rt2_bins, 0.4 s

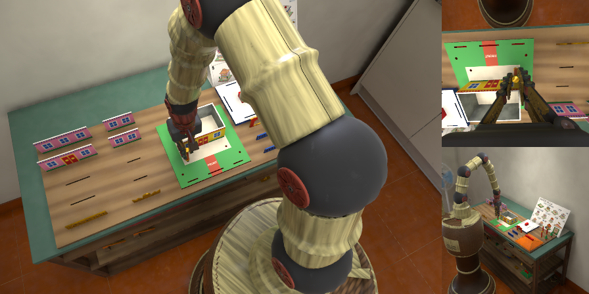R 463 -132 106, 0 0 -100, 42 91 0, 13. Base. Camera 121 173 984, 27 -39 -88, -76 -65 6

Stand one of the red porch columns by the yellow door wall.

0 127 127 126 128 128 128 232 128 128 128
